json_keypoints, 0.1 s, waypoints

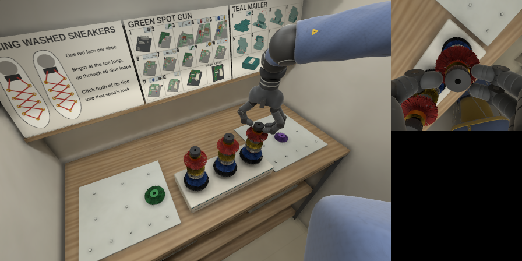R 641 0 1042, -1 0 -100, -33 -94 1, 39, tips 0 -31 158, 15 30 160, -15 30 160. Base. Camera 65 141 1542, 72 13 -68, 15 -99 -2
{"arm": {"points": [642.0, 0.2, 1162.1, 650.7, 27.5, 1041.9, 631.5, -28.2, 1042.3], "thumb": [0.0, -31.5, 158.2], "index": [15.2, 29.8, 160.0], "middle": [-15.2, 30.0, 159.7]}, "base": [0.0, 0.0, 0.000]}

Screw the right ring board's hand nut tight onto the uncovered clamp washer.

{"arm": {"points": [641.5, 0.3, 1162.4, 637.6, 29.3, 1042.2, 644.3, -30.2, 1042.6], "thumb": [0.0, -31.3, 158.1], "index": [15.2, 29.9, 160.0], "middle": [-15.2, 30.7, 160.5]}, "base": [-0.1, 0.1, -0.001]}
